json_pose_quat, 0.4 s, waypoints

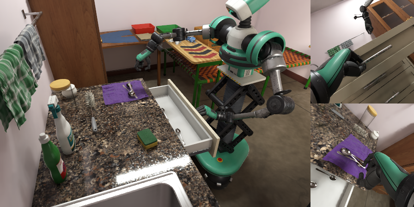R 628 -143 265, 0 0 -100, 100 1 0, 11, tips 17 28 106, 18 66 108, 7 43 74, -10 40 66, -21 39 60. L 363 110 27, 81 -37 -46, -42 19 -89, 0, tips 18 -47 122, 20 -55 126, 5 -40 120, -13 -47 122, -27 -55 108. Base. Camera 925 1002 826, -26 -78 -57, -95 32 -1
{"right": {"position": [0.628, -0.143, 0.265], "rotation": [0.003, 0.702, 0.712, 0.000], "gripper": 0.011, "thumb": [0.017, 0.028, 0.106], "index": [0.018, 0.066, 0.108], "middle": [0.007, 0.043, 0.074], "ring": [-0.010, 0.040, 0.066], "little": [-0.021, 0.039, 0.060]}, "left": {"position": [0.363, 0.110, 0.027], "rotation": [0.283, -0.462, 0.717, -0.438], "gripper": 0.000, "thumb": [0.018, -0.047, 0.122], "index": [0.020, -0.055, 0.126], "middle": [0.005, -0.040, 0.120], "ring": [-0.013, -0.047, 0.122], "little": [-0.027, -0.055, 0.108]}, "base": [0.000, 0.000, 0.000]}

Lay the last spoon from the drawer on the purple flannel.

{"right": {"middle": [0.007, 0.043, 0.073], "ring": [-0.010, 0.040, 0.065], "little": [-0.021, 0.039, 0.059]}, "left": {"position": [0.497, 0.110, 0.029], "rotation": [0.282, -0.464, 0.718, -0.436], "thumb": [0.026, -0.078, 0.103], "index": [0.020, -0.032, 0.115], "middle": [0.005, -0.039, 0.119], "ring": [-0.013, -0.047, 0.121], "little": [-0.027, -0.056, 0.108]}}
